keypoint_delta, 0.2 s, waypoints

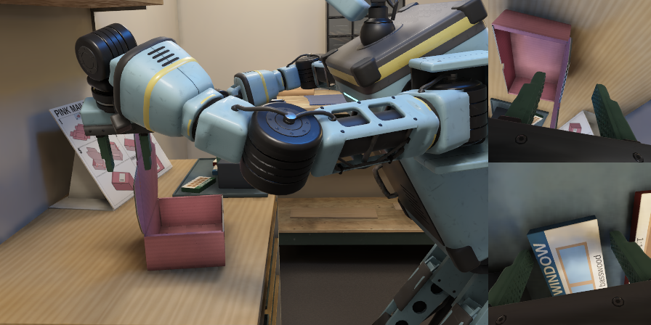R -85 435 1621, 1 100 0, 8 0 100, 87. L -210 228 904, -1 93 37, -100 0 -4, 54. Base. Camera 457, -1 25 97, 100 4 0

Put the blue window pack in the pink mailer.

R500500500500500505499500495 L500500500 B500500500
